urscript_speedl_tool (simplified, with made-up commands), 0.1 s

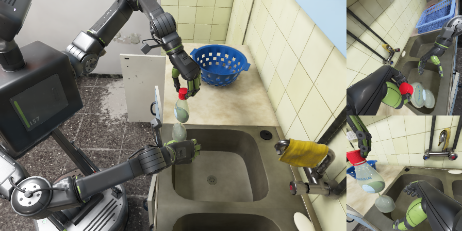R 45 696 549, -9 70 71, 99 0 12, 82, tips 15 -2 124, 21 95 125, 4 95 125, -12 96 122, -28 97 106. L 52 546 655, 0 100 1, -76 -1 65, 24, tips 15 -27 124, 21 -67 126, 3 -67 126, -12 -59 122, -28 -61 109. Camera 837, 2 71 70, 100 -3 0

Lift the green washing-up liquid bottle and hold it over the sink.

right: speedl(in_tool([0.000, 0.000, 0.000, 0.00, 0.00, 0.00]), a=5)
right: rq_move(36)
right: set_thumb([0.000, 0.000, 0.000])
right: set_index([0.000, 0.000, 0.000])
right: set_middle([0.000, 0.000, 0.000])
right: set_ring([0.000, 0.000, 0.000])
right: set_little([0.000, 0.000, 0.000])
left: speedl(in_tool([0.068, -0.032, 0.002, -0.01, -0.01, 0.54]), a=5)
left: rq_move(230)
left: set_thumb([0.000, 0.000, 0.000])
left: set_index([0.000, 0.000, 0.000])
left: set_middle([0.000, 0.000, 0.000])
left: set_ring([0.000, 0.000, 0.000])
left: set_little([0.000, 0.000, 0.000])
